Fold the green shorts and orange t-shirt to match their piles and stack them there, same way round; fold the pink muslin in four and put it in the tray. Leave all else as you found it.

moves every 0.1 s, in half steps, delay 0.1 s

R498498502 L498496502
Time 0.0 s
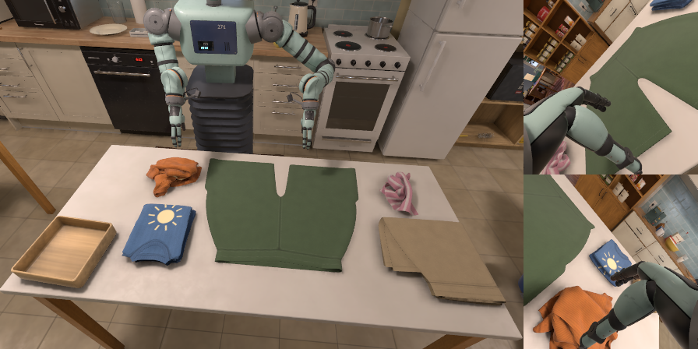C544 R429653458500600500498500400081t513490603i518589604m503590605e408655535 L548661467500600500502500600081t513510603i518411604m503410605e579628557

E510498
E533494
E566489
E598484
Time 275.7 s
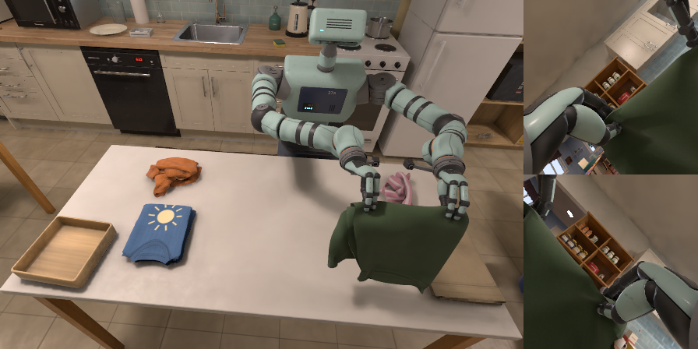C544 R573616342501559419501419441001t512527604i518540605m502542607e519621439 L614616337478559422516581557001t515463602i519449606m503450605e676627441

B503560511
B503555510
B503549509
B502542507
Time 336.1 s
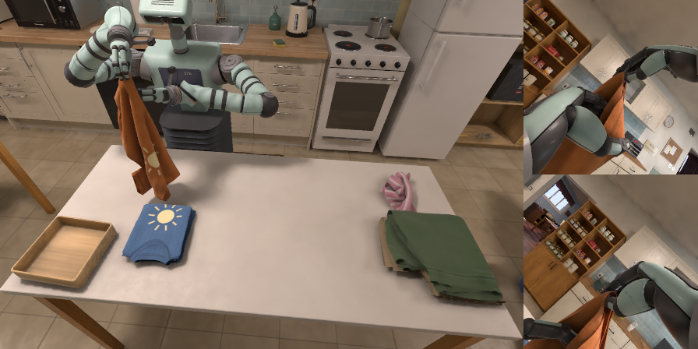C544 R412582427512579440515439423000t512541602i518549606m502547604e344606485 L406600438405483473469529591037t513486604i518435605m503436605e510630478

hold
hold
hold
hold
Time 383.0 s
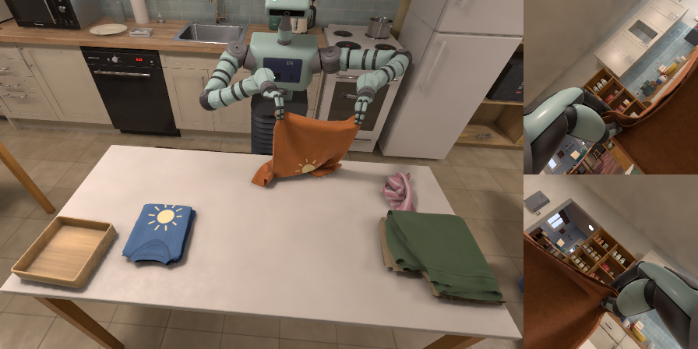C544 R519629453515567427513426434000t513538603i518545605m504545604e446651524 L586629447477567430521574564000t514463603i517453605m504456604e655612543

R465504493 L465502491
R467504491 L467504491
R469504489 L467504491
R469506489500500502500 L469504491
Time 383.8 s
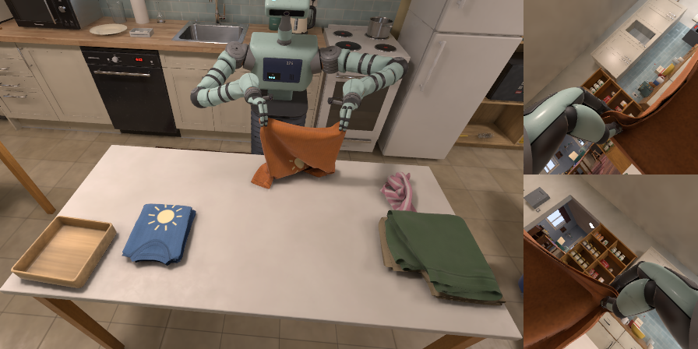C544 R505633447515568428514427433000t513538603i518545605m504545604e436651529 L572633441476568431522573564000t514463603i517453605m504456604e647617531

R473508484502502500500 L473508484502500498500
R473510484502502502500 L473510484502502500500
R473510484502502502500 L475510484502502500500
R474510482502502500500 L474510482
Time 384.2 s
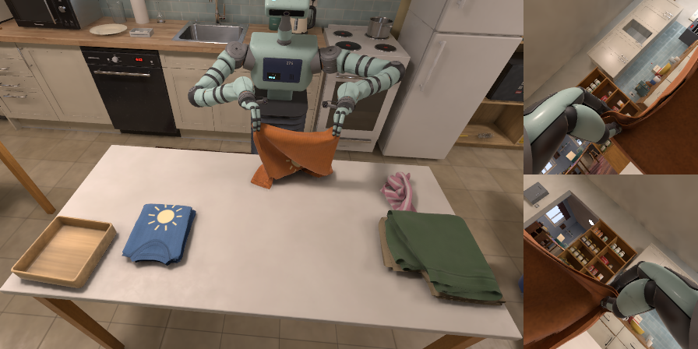C544 R499635443513569429513428432000t513538603i518545605m504545604e434651531 L566636437476569432523572565000t514463603i517453606m504456604e642619525

R474510482502500500500e490490503 L474510482502502500500
R474512480504500500500 L474512480
R476512480502502500500 L476512480502500498500
R478512482502502502500 L478512482502500498500
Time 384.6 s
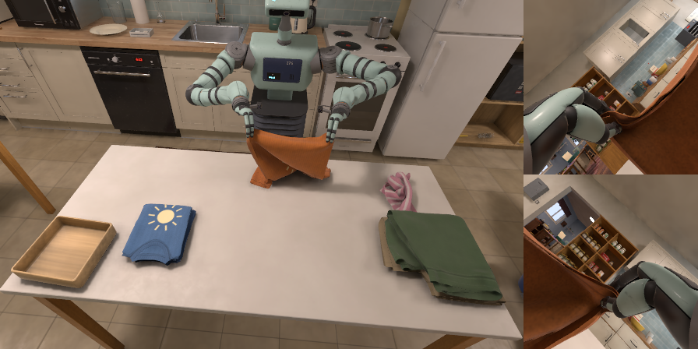C544 R493639438513571431513429430000t513538603i518545605m504545604e432649531 L561639433476571433524571566000t514463603i518453606m504456604e637621520

R482510483 L482508483502500500500
R487506487 L487506487502502500500e481500486
R489504493 L491504493
R494500499502502500500 L494500499
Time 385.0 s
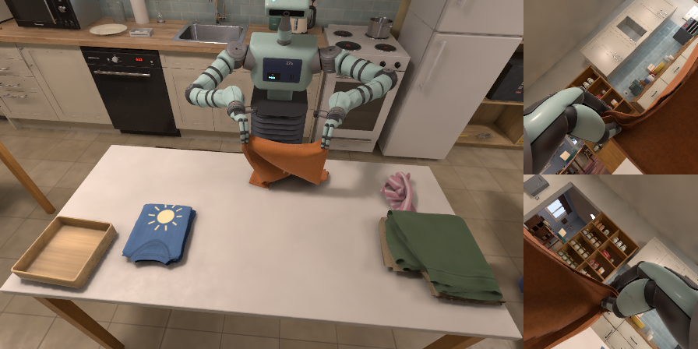C544 R490641434512572431513430430000t513538603i518545605m504545604e431649532 L557642429476572435525570567000t514463603i518453606m504456604e633622518

L498498502
R500496502500500500500
hold
hold
hold
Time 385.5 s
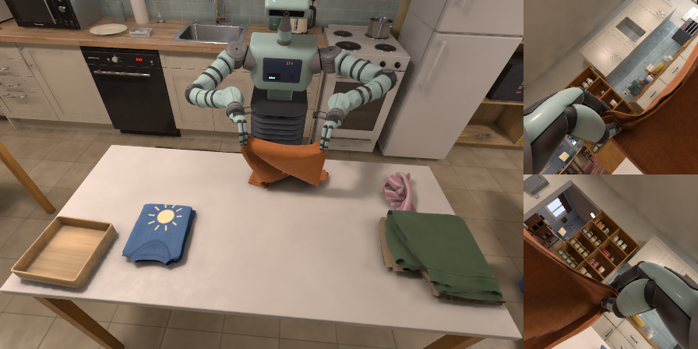C544 R489642434512572432512431429000t513538603i518545605m504545604e431649531 L557642428476572435525570567000t514463603i518453606m504456604e633622518

hold
hold
R502496502
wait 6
R500496504
R501496506 L501496506 B501500500
R501498510 L501496508 B503500500
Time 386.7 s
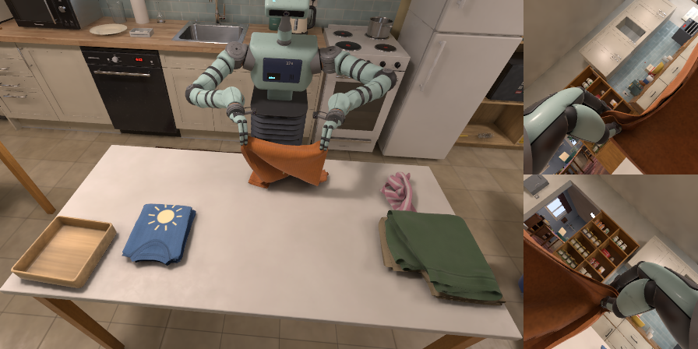C544 R490641434512572432512431429000t513538603i518545605m504545604e432649531 L557642428476572435525570567000t514463603i518453606m504456604e633622518

R499498512 L501496510 B504500500
R499498512 L501498512 B506500500
R501496516 L499498516 B507500500
R502496518 L500498518 B508500500
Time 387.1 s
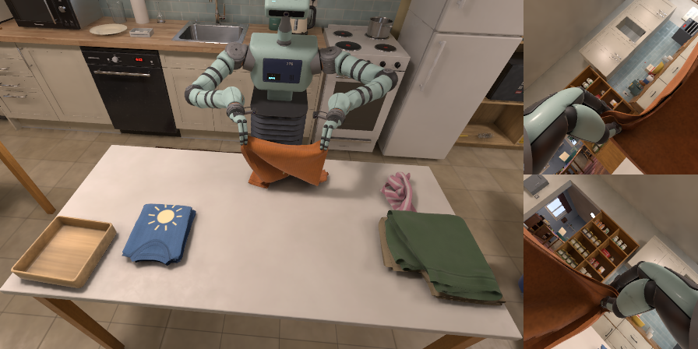C544 R490641434512572432512431429000t513538603i518545605m504545604e430650530 L557642429476572435525570567000t514463603i518453606m504456604e634622516

R502496520 L502496522 B509500500
R502496522 L502496524 B511500500
R502498526 L502498526 B512500500
R502498526 L502498526 B512500500
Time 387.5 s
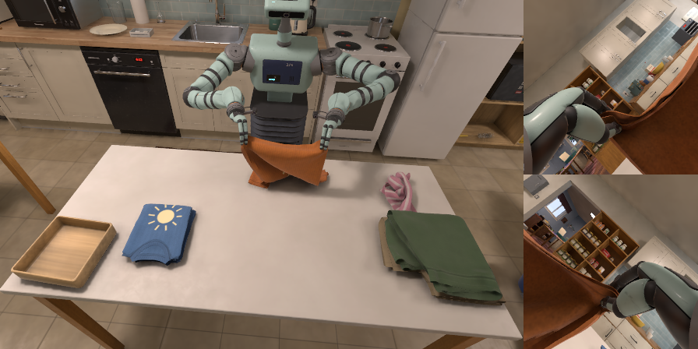C544 R490641434512572432512431429000t513538603i518545605m504545604e428651527 L557642429476572434525570567000t514463603i518453606m504456604e636622513

R502496528 L502496528 B513500500
R503496532e489500509 L503496532 B514500500
R501498532 L501498532 B515500500
R503498532 L501498532e507490507 B516500499
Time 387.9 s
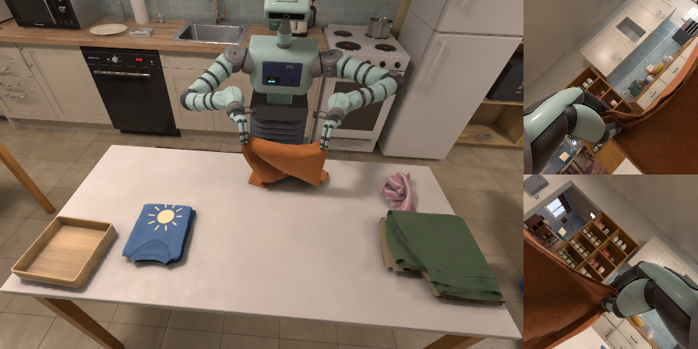C544 R490641434512572431512430429000t513538603i518545605m504545604e425652523 L557642429476572435525570567000t514463603i518453606m504456604e639622510

R503498534 L503496532e509490509 B516500499
R501498534 L503496534 B516500500
R503496536 L503498536 B516500500
R503496536 L501496536 B517500500
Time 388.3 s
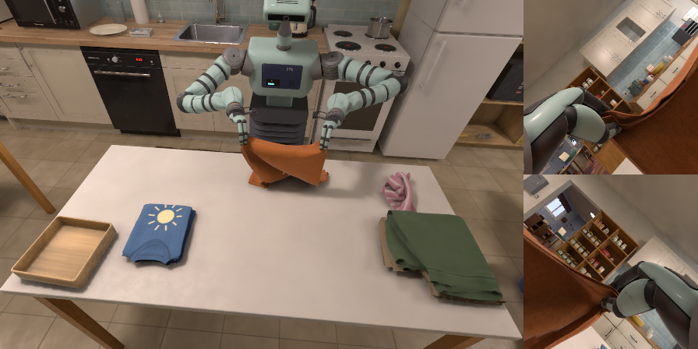C544 R489642434512572431512430429000t513538603i518545605m504545604e423653519 L557642429476572435525570567000t514463603i518453606m504456604e641621505

R503496534 L503496534 B517500500
R503498532 L503498532 B516500500
R503498534 L503498534 B516500500
R503496534 L503496536 B516500500
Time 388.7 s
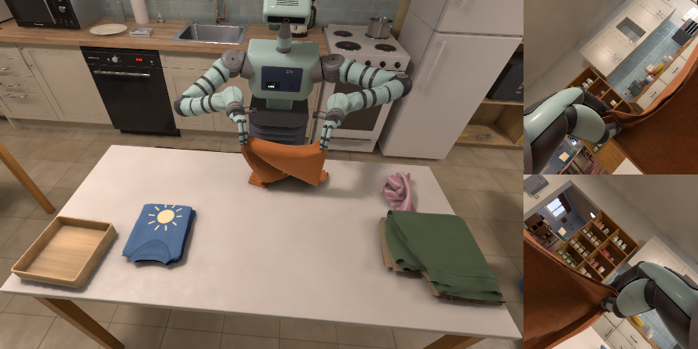C544 R489642434512572432512431429000t513538603i518545605m504545604e421655514 L557642428476572435525570567000t514463603i518453606m504456604e643620500

R503496532 L501496532 B515500500
R503498530 L501498530 B514500500
R503496530e493498507 L503498530 B514500500
R503496528 L503496528 B513500499
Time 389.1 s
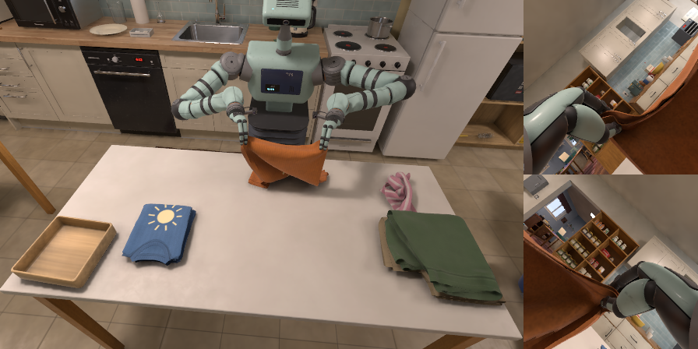C544 R490642434512572432512431429000t513538603i518545605m504545604e419656509 L557642429476572435525570567000t514463603i518453606m504456604e644620496

R502498526 L502496526 B512500499
R502498524 L502498524 B511500500
R500496522 L500496522e500494502 B510500500
R502496520 L500496520e500492502 B509500500
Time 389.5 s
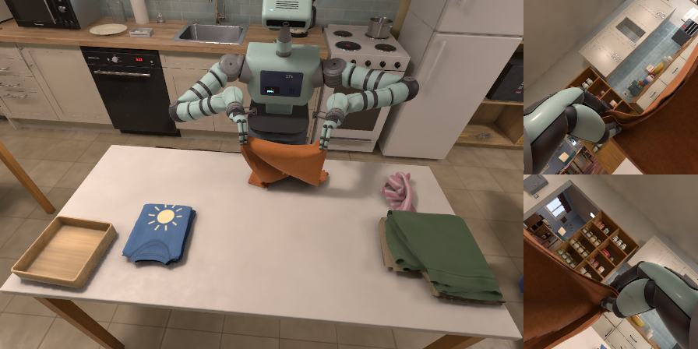C544 R489642434512572432512431429000t513538603i518545605m504545604e417657506 L557642428476572435525570567000t514463603i518453606m504456604e645619493

R502496518 L501496516 B508500500
R501496514 L501498514 B506500500
R501496512 L501498512 B505500500
R501496510 L501496510
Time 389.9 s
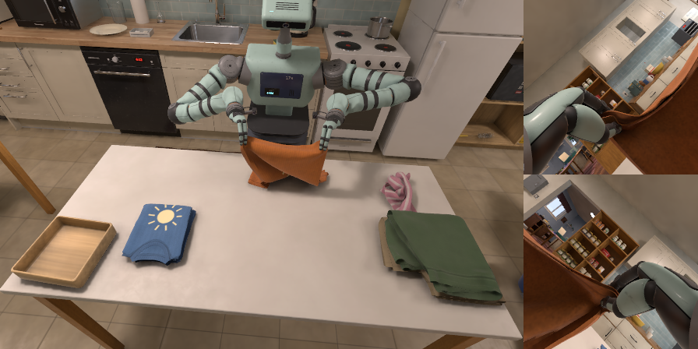C544 R489642434512572432512431429000t513538603i518545605m504545604e417657503 L556642428476572435525570567000t514463603i518453606m504456604e645619491

L501496506 B502500500
hold
hold
hold
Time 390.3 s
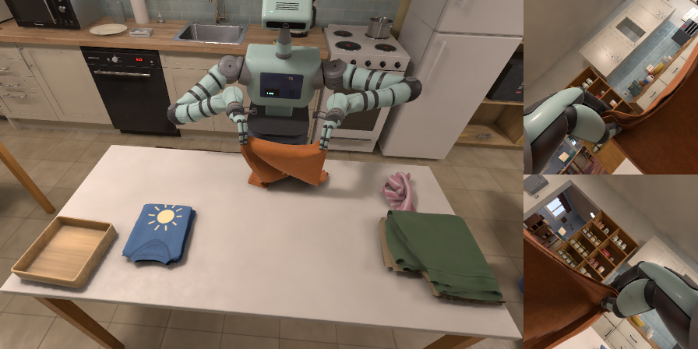C544 R489642434512572432512431429000t513538603i518545605m504545604e417657503 L557642428476572435525570567000t514463603i518453606m504456604e646619491

R500496504
hold
hold
hold
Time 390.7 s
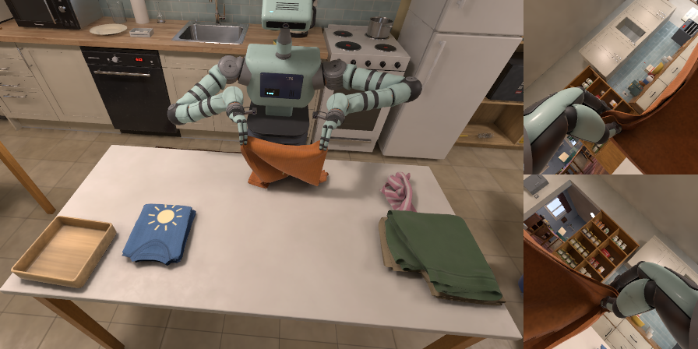C544 R489642434512572432512431429000t513538603i518545605m504545604e417657503 L557642428476572435525570567000t514463603i518453606m504456604e646619491

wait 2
R500502496502500500500 L500500496502500500500
R499506486504500502500 L499506486504500498500
R498512478506500501500 L496512476508500497500
R497518470510500501500 L495518470510500497500
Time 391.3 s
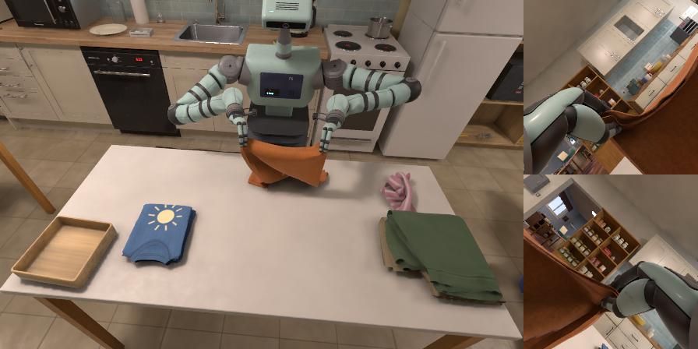C544 R489644431511574434512433427000t513538603i518545605m504545604e418657502 L556644425477574437526567570000t514463603i518453606m504456604e644619489

R497522466512500501500 L495522466510500495500
R495524462512500503500 L497524464512500495500
R495524462512500503500 L497526462514500497500
R497524464512500503500 L497524462512500495500
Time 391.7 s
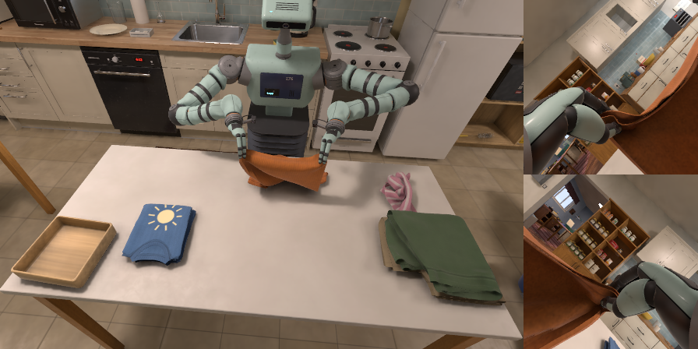C544 R488650422510580441513441421000t513538603i518545605m504545604e419656500 L555650417479580444528559575000t514463603i518453606m504456604e641621485

R497526464512500503500 L495526464512500495500
R497528464512500501500 L497528464512498495500e474500476
R497528464512500501500 L497526464512498495500
R497528464512500503500 L495526466512500497500
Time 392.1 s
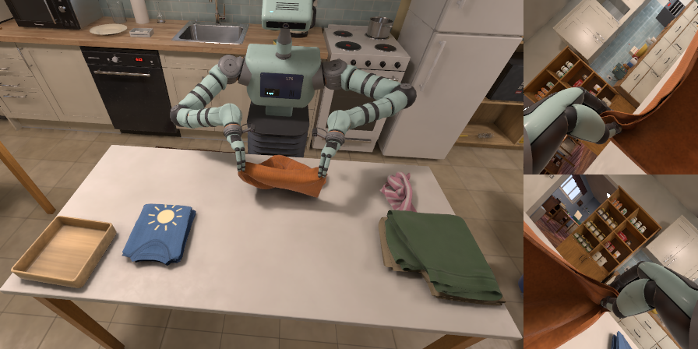C544 R488657414509586450514449415000t513538603i518545605m504545604e422655497 L555657408483586452530551581000t514463603i518453606m504456604e636621480

R497528466514500503500 L497528466514500497500
R497530466516500503500 L497528466514498495500
R495530466514500503500 L497530466516498495500
R495530468514502503500e520488478 L497530466516498495500
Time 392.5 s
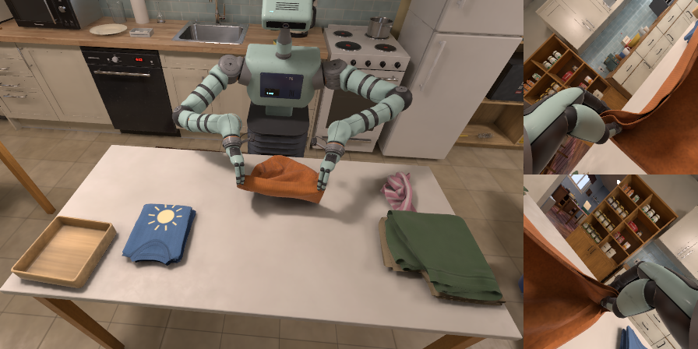C544 R487665406507591460515459410000t513538603i518545605m504545604e426654493 L554665400486591462531541586000t514463603i518453606m504456604e630622476

R497530468516502503500 L497530468516498495500
R497530468516502503500 L497532468515498493500
R497532468516502503500 L497532468513500493500
R495534468516502503500 L497534470516500495500
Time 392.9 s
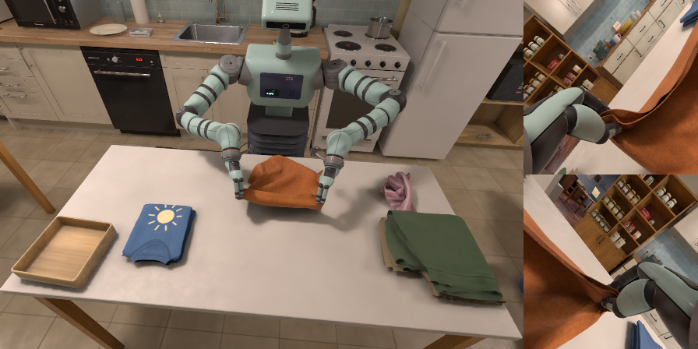C544 R486673399504596472515472405000t513538603i518545605m504545604e432651488 L554673393491596473532528590000t514463603i518453606m504456604e623622471

R495534470516502503500 L495534470516498495500
R497532472514502503500m500490495 L495534470514498495500
R498532474514502503500 L498532474514498495500
R496528478512502503500 L498528478512498495500e454510482
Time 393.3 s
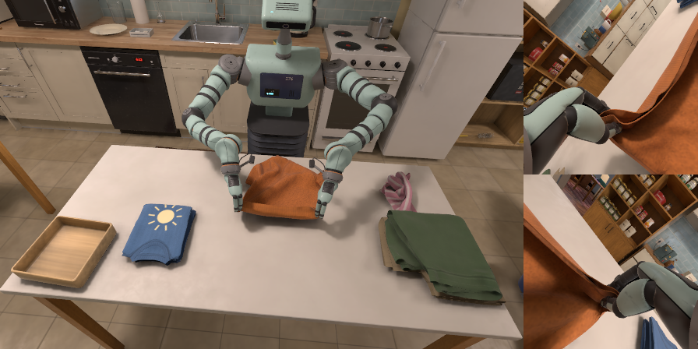C544 R485681392502599484514484402000t513538603i518545605m505545604e439650483 L553681386495599485532516593000t514463603i518453606m504456604e614624467

R497520484508500501500 L499520484508498497500
R499514490506500501500 L499512490506498497500
R500506496 L500506496
hold
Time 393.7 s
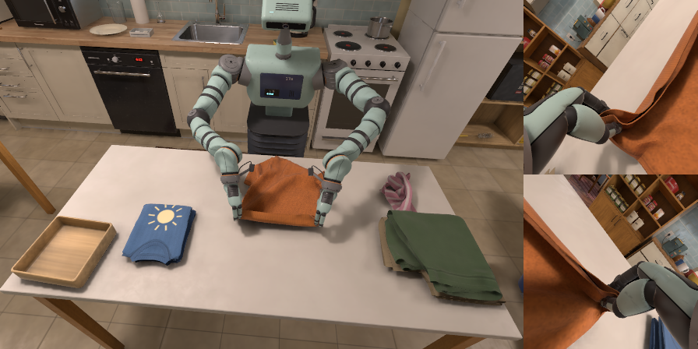C544 R485685389501599490514489402000t513538603i518545605m505545604e443650481 L553686383496599490531511595000t514463603i518453606m504456604e609626465

hold
hold
hold
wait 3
E500509
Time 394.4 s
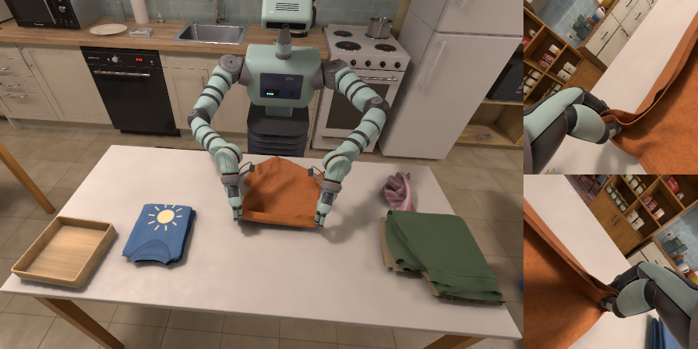C544 R485685389501599489514489402000t513538603i518545605m505545604e443650481 L553686383497599490531511595000t514463603i518453606m504456604e609626465

E500531
E500554
E500563
E500549
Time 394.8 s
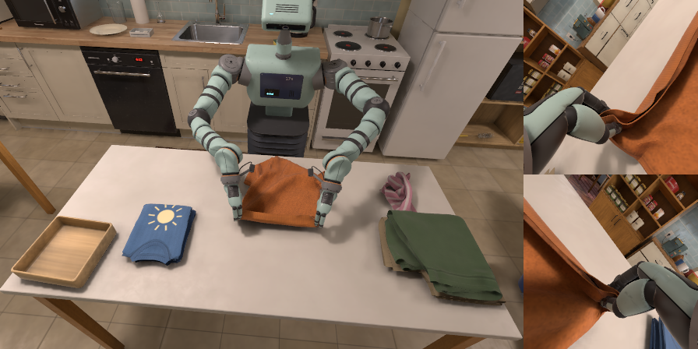C544 R485685389501599489514489402000t513538603i518545605m505545604e443650481 L553686383496599490531511595000t514463603i518453606m504456604e609626465

hold
hold
hold
hold
